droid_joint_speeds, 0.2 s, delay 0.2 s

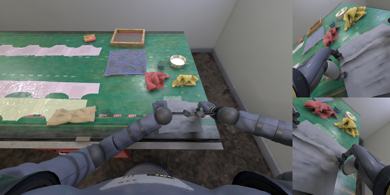R joints 35 72 -74 117 17 -43 76, 444 -300 873, 2 9 -100, 100 -1 2, 0, tips 13 41 120, 24 43 123, 6 55 122, -10 43 56, -22 42 51. L joints 21 -1 -60 97 -14 -86 62, 444 -95 882, 3 -7 -100, -100 -1 -3, 46, tips 14 -16 125, 23 -77 125, 6 -77 125, -10 -40 66, -21 -39 59. Torso joints 799. Base. Head 0 55. Camera 122 0 1500, 57 0 -82, 0 -100 0

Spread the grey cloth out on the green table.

[0.00, 0.00, 0.00, 0.00, 0.00, 0.00, 0.00, 1.00, 0.000, 0.000, 0.000, 0.000, 0.000, 0.000, 0.000, 0.000, 0.000, 0.000, 0.000, 0.000, 0.000, 0.000, 0.000, -0.01, 0.02, 0.01, -0.05, 0.06, 0.07, -0.03, 0.52, 0.000, 0.000, 0.000, 0.000, 0.000, 0.000, 0.000, 0.000, 0.000, 0.000, 0.000, 0.000, 0.000, 0.000, 0.000, 0.000, 0.000, 0.000, 0.00, 0.00, 0.00]
